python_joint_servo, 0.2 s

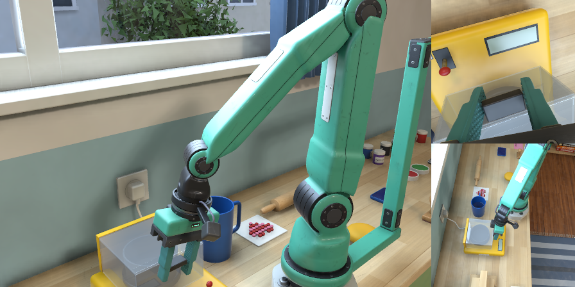R joints -62 -9 146 29 62, 132 245 916, 11 20 -97, 0 98 20, 41. Camera -386 594 1389, 71 -61 -35, -65 -76 0
arm.servo_j([-1.075, -0.153, 2.551, 0.514, 1.090])
arm.gripper.move(0.041)

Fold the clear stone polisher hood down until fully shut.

arm.servo_j([-1.075, -0.141, 2.551, 0.501, 1.091])
arm.gripper.move(0.040)
